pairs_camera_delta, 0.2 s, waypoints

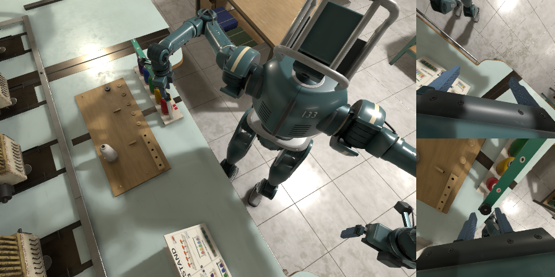R -186 -209 1023, -3 46 89, 21 -87 45, 41. L 428 294 630, -3 46 89, 85 49 -22, 110. Base. Camera 1068, 3 -46 -89

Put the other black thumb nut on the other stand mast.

R: position x=+0 y=+0 z=+0 | base forward=-1 left=-1 turn_left=+0.0
